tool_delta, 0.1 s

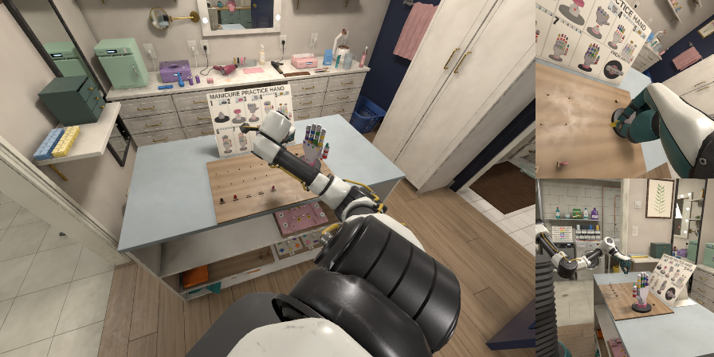R 56 485 618, 13 98 12, 18 -15 97, 0, tips 15 40 124, 17 52 125, 7 45 63, -10 42 57, -22 42 51. Base. Head -48 46. Camera 677, 1 73 68, 100 -1 0

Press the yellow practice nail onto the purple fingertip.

R468546475502498517500t501511496i502490496m500500500r500500500l501499500 E501500
